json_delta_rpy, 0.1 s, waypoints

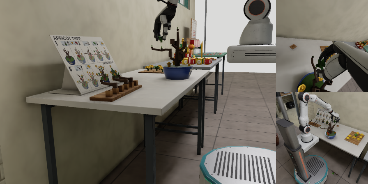R 596 -104 998, 1 5 -100, 74 -68 -3, 44, tips 21 33 177, 33 99 178, 8 98 178, -14 61 80, -31 59 73. Base. Camera 128 1374 945, 39 -90 -19, -92 -39 -2

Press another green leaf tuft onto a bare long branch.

{"arm": {"position": {"x": -1.5, "y": 1.2, "z": -8.4}, "rotation": {"roll": -0.4, "pitch": 0.0, "yaw": 0.2}, "grip": 0.22, "thumb": {"thumb_x": 2.2, "thumb_y": 27.7, "thumb_z": -7.0}, "index": {"index_x": -1.5, "index_y": -13.6, "index_z": -3.0}, "middle": {"middle_x": -0.3, "middle_y": -14.4, "middle_z": -4.8}, "ring": {"ring_x": -0.5, "ring_y": -0.1, "ring_z": -0.1}, "little": {"little_x": 0.6, "little_y": -0.1, "little_z": 0.1}}, "base": {"forward": -0.4, "left": -0.7, "turn_left": 0.0}}
